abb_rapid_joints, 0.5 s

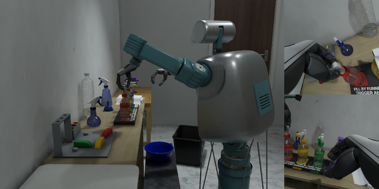R joints 68 32 -41 105 73 -55 27, 578 -28 950, -4 64 -77, 81 47 35, 32, tips 15 24 124, 21 70 125, 4 71 125. L joints 143 42 -121 109 85 -100 124, 539 298 968, 0 0 -100, -39 -92 0, 12, tips 15 -31 124, 24 -58 126, 7 -58 125. Torso joints 170. Base. Camera -521 1212 1225, 69 -69 -21, -71 -71 -2
T_ROB_R: MoveAbsJ [67.8,32.4,-40.7,105.0,72.9,-55.1,26.6], vmax, fine, tool0;
T_ROB_R: g_MoveTo 31.8;
T_ROB_R: Set_thumb [15.1,23.5,124.2];
T_ROB_R: Set_index [21.4,69.8,125.4];
T_ROB_R: Set_middle [4.0,70.7,125.5];
T_ROB_L: MoveAbsJ [143.3,41.9,-120.7,108.6,85.0,-100.2,124.1], vmax, fine, tool0;
T_ROB_L: g_MoveTo 12.4;
T_ROB_L: Set_thumb [15.5,-31.0,124.4];
T_ROB_L: Set_index [24.2,-58.4,126.0];
T_ROB_L: Set_middle [6.6,-58.3,125.0];
Set_torso [170.4];
Set_base [0.0,0.0,0.0];

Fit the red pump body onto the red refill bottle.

T_ROB_R: Set_thumb [15.0,23.4,124.2];
T_ROB_R: Set_index [21.4,70.0,125.4];
T_ROB_R: Set_middle [4.0,70.7,125.4];
T_ROB_L: MoveAbsJ [144.4,49.4,-119.5,115.6,77.6,-92.3,107.0], vmax, fine, tool0;
T_ROB_L: g_MoveTo 0.0;
T_ROB_L: Set_thumb [17.3,-51.2,117.6];
T_ROB_L: Set_index [22.0,-47.6,122.1];
T_ROB_L: Set_middle [5.4,-50.7,121.3];
